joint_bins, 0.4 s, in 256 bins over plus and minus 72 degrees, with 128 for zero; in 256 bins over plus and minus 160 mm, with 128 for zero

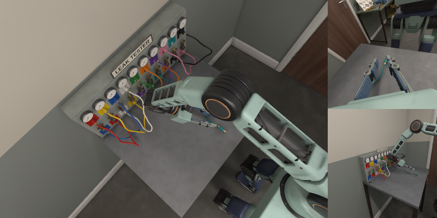R joints -1 64 9 79 153 -92 -10, 403 -63 90, -71 -44 -55, -53 85 0, 29. Torso joints 406. Base. Camera 319 224 938, 30 -21 -93, -75 -65 -10

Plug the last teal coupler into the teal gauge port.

136 132 136 128 124 129 135 54 128 128 128 128
